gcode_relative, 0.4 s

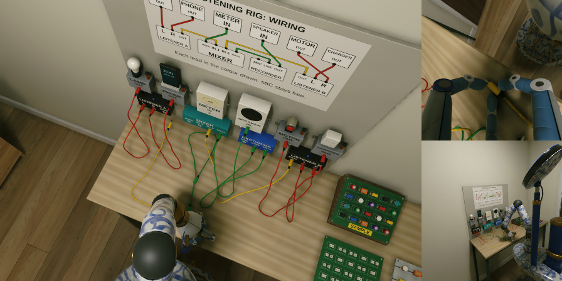R 341 -30 12, -4 -55 -83, 7 83 -55, 26, tips 0 -21 133, 18 10 132, -18 11 133. Base. Camera 199 -93 1282, 35 13 -93, 38 -92 1

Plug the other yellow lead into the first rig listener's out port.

G91 G1 X1.3 Y-0.5 Z-8.3 A0.0 B0.0 C0.0 S11.4
M100 (thumb) 0.0 5.4 0.0
M100 (index) -9.0 -4.9 0.1
M100 (middle) 8.9 -4.9 -0.1
